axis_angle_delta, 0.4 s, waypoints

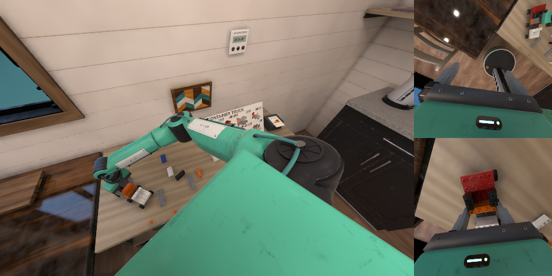R 606 37 81, 0 0 -100, 38 -93 0, 63. L 391 375 500, 0 0 -100, 0 -100 0, 110. Base. Head -46 49. Camera 110 -53 797, 46 -48 -75, -72 -70 0

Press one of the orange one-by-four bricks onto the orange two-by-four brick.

right position: -0.1 -0.1 -1.8; rotation: -0.83 -0.56 0.00 0.3; gripper: 5.0
left position: -0.1 0.0 0.0; rotation: 0.55 -0.83 0.03 0.1
base: 0.0 0.0 0.0
